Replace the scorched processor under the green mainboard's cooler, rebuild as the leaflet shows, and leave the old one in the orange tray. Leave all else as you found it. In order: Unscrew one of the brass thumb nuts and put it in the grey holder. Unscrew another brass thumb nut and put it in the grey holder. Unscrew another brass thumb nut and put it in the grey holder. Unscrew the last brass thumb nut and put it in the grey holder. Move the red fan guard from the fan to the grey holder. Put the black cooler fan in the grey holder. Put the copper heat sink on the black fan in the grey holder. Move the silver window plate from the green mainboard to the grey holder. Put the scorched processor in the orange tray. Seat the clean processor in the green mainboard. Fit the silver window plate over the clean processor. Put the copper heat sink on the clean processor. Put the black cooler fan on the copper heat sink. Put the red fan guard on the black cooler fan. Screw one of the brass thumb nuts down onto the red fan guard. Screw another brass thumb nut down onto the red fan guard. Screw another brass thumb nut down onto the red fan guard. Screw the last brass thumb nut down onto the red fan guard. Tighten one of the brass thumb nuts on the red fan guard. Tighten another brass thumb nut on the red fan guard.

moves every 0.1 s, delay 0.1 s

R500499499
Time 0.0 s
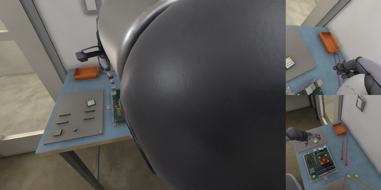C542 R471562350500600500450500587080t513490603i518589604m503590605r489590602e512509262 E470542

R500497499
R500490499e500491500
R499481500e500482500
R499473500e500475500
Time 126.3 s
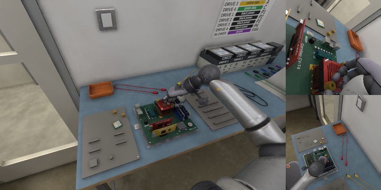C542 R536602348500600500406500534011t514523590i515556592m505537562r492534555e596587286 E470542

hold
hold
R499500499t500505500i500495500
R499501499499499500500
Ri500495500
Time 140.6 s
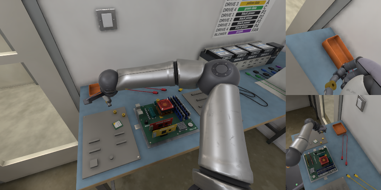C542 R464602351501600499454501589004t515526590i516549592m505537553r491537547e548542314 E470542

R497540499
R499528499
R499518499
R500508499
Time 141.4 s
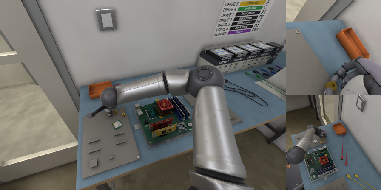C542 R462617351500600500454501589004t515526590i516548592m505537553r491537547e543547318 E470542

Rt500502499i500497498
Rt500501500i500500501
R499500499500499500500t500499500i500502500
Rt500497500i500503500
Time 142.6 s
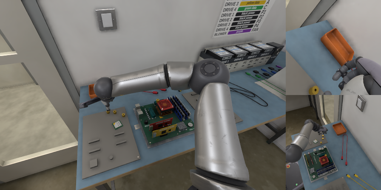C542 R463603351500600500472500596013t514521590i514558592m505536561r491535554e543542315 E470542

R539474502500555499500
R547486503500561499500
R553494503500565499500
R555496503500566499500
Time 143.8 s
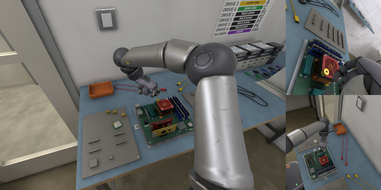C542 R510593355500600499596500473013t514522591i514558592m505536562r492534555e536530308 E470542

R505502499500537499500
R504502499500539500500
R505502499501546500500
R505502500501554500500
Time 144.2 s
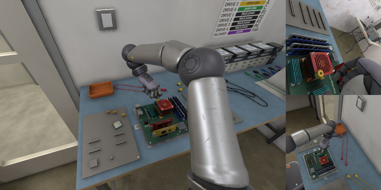C542 R513594355500600500573500432013t514522591i514558592m505536562r492534555e534533310 E470542

R506503499500560500500
R506503500500563500500e530516508
R506503499500565500500e548519505
R507503499500566500500e563523500
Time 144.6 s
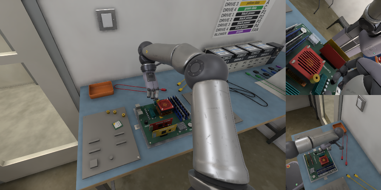C542 R515595355500600501508501400013t514522591i514558592m505536562r492534555e539538313 E470542

R507503499499566500500e569525493
R507502499499566500500e570525485
R506501499500563500500e564520477
R505501499500559500500e556517473
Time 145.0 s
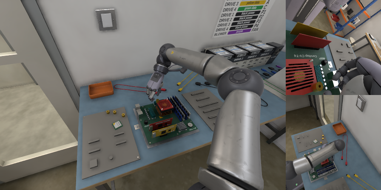C542 R517597355501600500433500426013t514522591i514558592m505536562r492534555e562546311 E470542

R503501498500548500500e544517476
R502501499500536501500
R501501499500526500500e524520487
R501501500500522500500
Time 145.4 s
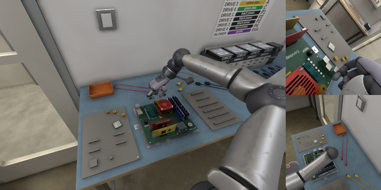C542 R519597356500600500404500473013t514522591i514558592m505536562r492534555e579552303 E470542

R501501499500520500500
R501501499500519500500e515519491
R501503499500517500500
R501506500500514500500
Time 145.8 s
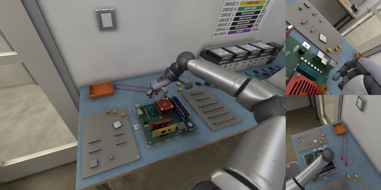C542 R519598355500600500400500498013t514522591i514558592m505536562r492534555e585558300 E470542

R501510500500509500500
R500513499
R500510499
hold
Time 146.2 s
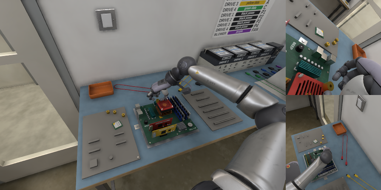C542 R520602355500600499400500509013t514522591i514558592m505536562r492534555e587563298 E470542

hold
hold
Rt500503500i500496500
Rt501504500i501495500
Rt500504500i500495500
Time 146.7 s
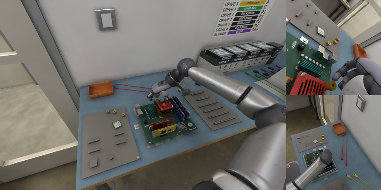C542 R520603355500600499400500508011t514523591i514556592m505536562r492534555e588564298 E470542

Rt500503500i501495500
Ri501495500
Rt500502500i501495500
Rt500498499i500499499
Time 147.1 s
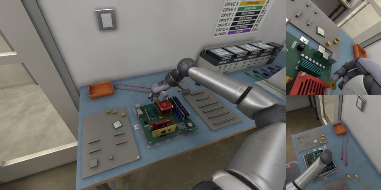C542 R520603355500600500400500508004t514526591i515550592m505536562r492534555e588564298 E470542

Rt501505497i501494496m500500499r500500499
Rt501512493i502488492m500500497r500500498
Rt502516492i503485491r500500497
R499499499500499500500m500500497
R499499499500494500500t501516492i501484490m500500497r500500498
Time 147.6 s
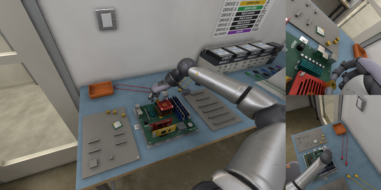C542 R520603355500600499400500508003t515527590i517549591m505536559r492534553e588564298 E470542

R499499500500489500500i503483489r500500498
R499499500500483500500t503516491m500500497r500500498
R499499500501479500500r500500498
R499499500500474500500
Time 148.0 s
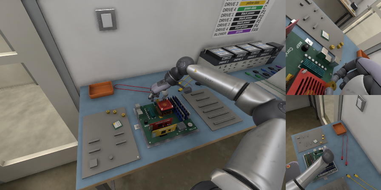C542 R520602355500600499400500494003t515527590i515549592m505536556r492534550e586561299 E470542

R499499499500470500500m500500498r500501498
R499500498500464500500
R499500498500459500500
R499500497500453500500m500501499r499501499
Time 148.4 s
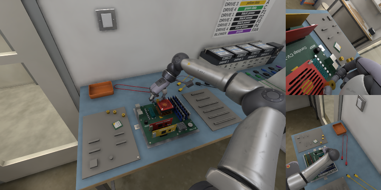C542 R519602355500600500410500457003t518527590i515549592m505536554r492535548e579556304 E470542

R499500497500446500500
R500500498500439500500
R499500498500434500500
R500500498500431500500
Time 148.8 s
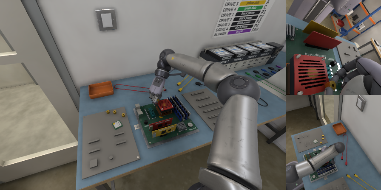C542 R519602355500600500457500410003t515527590i515549592m505537553r491536547e564552313 E470542

R500500498500429500500
R500500498500429500500e473486502
R500500498501429500500e476471494
R500499498501429500500e480461486
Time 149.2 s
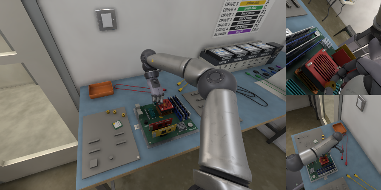C542 R520602354499600500541500409003t515527590i515549592m505537553r491536547e551550317 E470542

R501499499500429499500
R501499499500429499500e507474483
R502499500500429500500
R502499500500429501500
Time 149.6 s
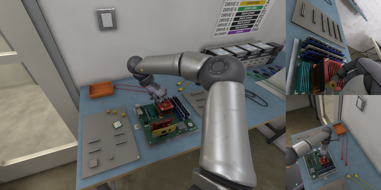C542 R520602354500600499596499473003t515527590i515549592m505537553r491536547e548538312 E470542

R501499500501429500500
R501499501501429500500
R500499501500429500500
R499500501500429501500e566537480
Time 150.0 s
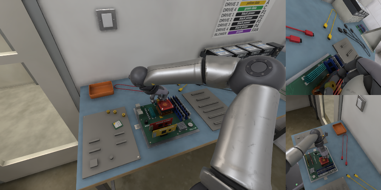C542 R521602355500600500583500556004t515527590i515548592m505537553r491536547e561535306 E470542

R498500500500428501500e571570483
R497500500500428501500e564594484
R498499500501430501500
R499499500501438501500
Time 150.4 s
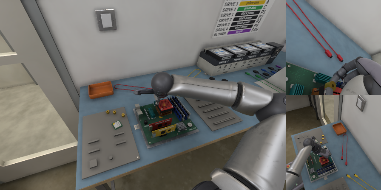C542 R520602355500600498509502600004t515527590i515549592m505537553r491536547e583555299 E470542

R499499500501446501500
R499499500501459501500
R499499500501471501500t500517491i504484488r500501499
R499499499501485501500
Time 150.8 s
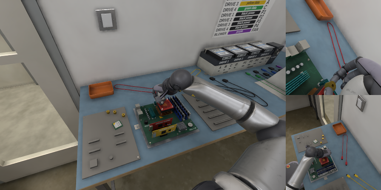C542 R520602356501600499449501586004t515527590i515549592m505537553r491536547e592574294 E470542

hold
R500499500500498501500
hold
hold
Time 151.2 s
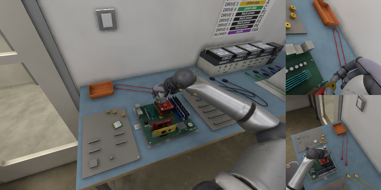C542 R520602356501600500441500581003t515527590i515549592m505537553r491536547e592575293 E470542

hold
Rt500513494i503487491
R500498499500503501500t500504498i501495497
R500498499500510501500t500499500i500501500
R500498499500520500500t500498500i500502500
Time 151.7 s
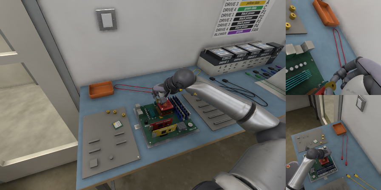C542 R520602356501600500442500582004t515527590i515549592m505537553r491536547e593575293 E470542

R500498499500532500500t500496500i500503500
R499499498500544500500t500495501i500504500
R499499498500555500500t500497500i499506499m500499504r500499504e483463517
R500499498501564500500t499500500i499504500m500500505r501497505
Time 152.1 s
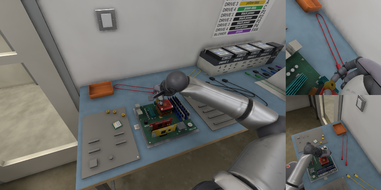C542 R521602355501600499481501598010t515522591i515553592m505537553r491536547e591571295 E470542

R499499498501569500500m500500505r501498506
R499499499501571500500m500500505r500499505
R498499499501571500500m500500504
R498500498501570499500m500500503r500500502e440458520
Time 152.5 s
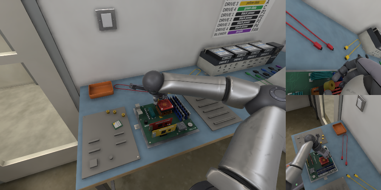C542 R521602355500600499560501580011t514523591i514556592m505537560r492534554e578553304 E470542

R498500497500570499500e435456512
R498499498501571499500r500500501e435459505
R498497499501571499500e440472504
R498497499501571499500e452489506
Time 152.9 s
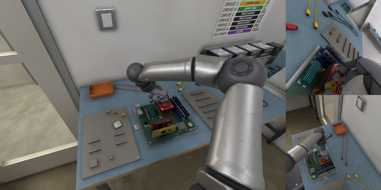C542 R521602354500600499600500505011t514523591i514556592m505537562r492534555e556538309 E470542

R497498499501570500500
R497499499501570500500
R498499499500570500500
R498499499500570500500
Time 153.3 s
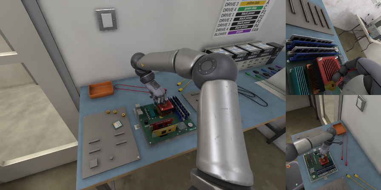C542 R520602354500600500568500427011t514523591i514556592m505537562r491534555e543537312 E470542

R499499499500570500500
R499499500500570500500e534515500
R499499500500571500500e552521496
R500499500500571500500e565527490
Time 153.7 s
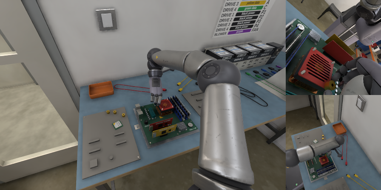C542 R520602355501600500488500401011t514523591i514556592m505537562r491534555e548542314 E470542

R500499500500571500500e568527481
R500498500501571501500
R500498500501571501500
R499498500500569501500e556535466
